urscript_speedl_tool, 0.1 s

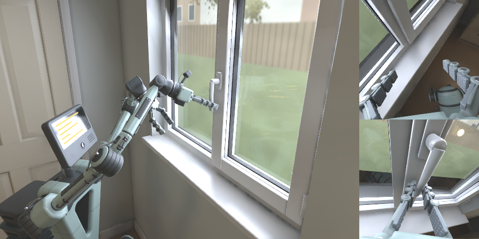R 132 296 1025, 89 42 20, 25 -7 -97, 17. L -55 419 1079, 59 79 -16, -25 0 -97, 116. Camera 1686, 0 33 94, 100 0 0

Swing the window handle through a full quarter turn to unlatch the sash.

speedl(in_tool([0.018, 0.083, 0.016, -0.25, 0.26, -0.63]), a=5) # right
rq_move(255) # right
speedl(in_tool([0.000, 0.001, 0.000, 0.00, 0.00, 0.00]), a=5) # left
rq_move(0) # left
